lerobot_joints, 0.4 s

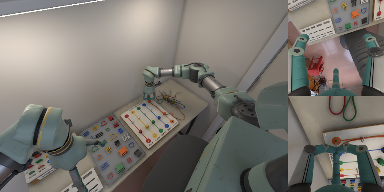R joints 72 51 -86 77 -127 92 49, 542 -385 809, 0 0 -100, -64 77 0, 0, tips 0 -9 132, 8 4 132, -6 4 131. L joints 111 42 -93 120 -108 112 -49, 405 171 1071, 0 0 -100, 0 -100 0, 142, tips 0 82 147, 71 -41 147, -71 -41 147. Torso joints 365. Base. Camera 159 149 1537, 43 -54 -73, -78 -62 -1
{"right_j1.pos": 71.7, "right_j2.pos": 50.8, "right_j3.pos": -85.8, "right_j4.pos": 77.0, "right_j5.pos": -126.7, "right_j6.pos": 92.3, "right_j7.pos": 49.3, "right_grip.pos": 0, "right_thumb_x.pos": 0.0, "right_thumb_y.pos": -8.7, "right_thumb_z.pos": 132.3, "right_index_x.pos": 7.6, "right_index_y.pos": 4.5, "right_index_z.pos": 132.4, "right_middle_x.pos": -5.6, "right_middle_y.pos": 4.3, "right_middle_z.pos": 130.8, "left_j1.pos": 110.6, "left_j2.pos": 41.7, "left_j3.pos": -92.9, "left_j4.pos": 119.8, "left_j5.pos": -108.0, "left_j6.pos": 112.0, "left_j7.pos": -48.5, "left_grip.pos": 100, "left_thumb_x.pos": 0.0, "left_thumb_y.pos": 82.0, "left_thumb_z.pos": 146.6, "left_index_x.pos": 71.1, "left_index_y.pos": -41.1, "left_index_z.pos": 146.5, "left_middle_x.pos": -71.1, "left_middle_y.pos": -41.0, "left_middle_z.pos": 146.5, "t1.pos": 364.6, "forward.pos": 0.0, "left.pos": 0.0, "turn_left.pos": 0.0}

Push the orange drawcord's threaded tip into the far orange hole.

{"right_j1.pos": 71.6, "right_j2.pos": 51.4, "right_j3.pos": -85.8, "right_j4.pos": 76.5, "right_j5.pos": -126.4, "right_j6.pos": 92.1, "right_j7.pos": 48.4, "right_grip.pos": 0, "right_thumb_x.pos": 0.0, "right_thumb_y.pos": -6.4, "right_thumb_z.pos": 131.0, "right_index_x.pos": 5.5, "right_index_y.pos": 3.0, "right_index_z.pos": 130.1, "right_middle_x.pos": -4.1, "right_middle_y.pos": 2.9, "right_middle_z.pos": 131.1, "left_j1.pos": 110.6, "left_j2.pos": 41.6, "left_j3.pos": -92.9, "left_j4.pos": 119.8, "left_j5.pos": -108.0, "left_j6.pos": 112.0, "left_j7.pos": -48.5, "left_grip.pos": 100, "left_thumb_x.pos": 0.0, "left_thumb_y.pos": 82.0, "left_thumb_z.pos": 146.6, "left_index_x.pos": 71.1, "left_index_y.pos": -41.1, "left_index_z.pos": 146.5, "left_middle_x.pos": -71.1, "left_middle_y.pos": -41.0, "left_middle_z.pos": 146.5, "t1.pos": 364.5, "forward.pos": 0.0, "left.pos": 0.0, "turn_left.pos": 0.0}
